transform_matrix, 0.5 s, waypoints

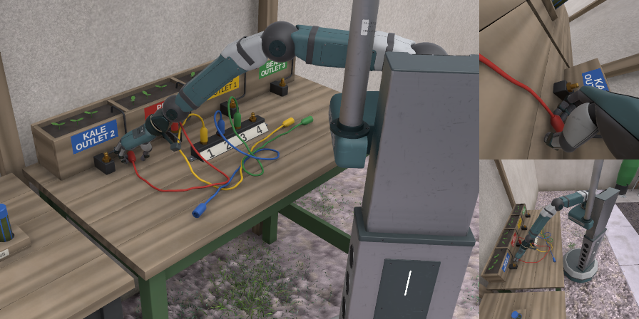R 214 748 866, 39 17 -90, -29 96 5, 35, tips 15 22 124, 21 72 125, 4 72 125. Base. Camera -1225 361 1783, 85 4 -53, 6 -100 1
matrix: -0.873 -0.291 0.393 0.214 -0.244 0.956 0.166 0.748 -0.423 0.049 -0.905 0.866; gripper: 0.035; thumb: 0.015 0.022 0.124; index: 0.021 0.072 0.125; middle: 0.004 0.072 0.125
base: 0.000 0.000 0.000

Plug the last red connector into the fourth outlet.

matrix: -0.866 -0.300 0.401 0.221 -0.255 0.953 0.163 0.757 -0.431 0.038 -0.902 0.866; gripper: 0.036; thumb: 0.015 0.021 0.124; index: 0.022 0.072 0.125; middle: 0.003 0.072 0.125
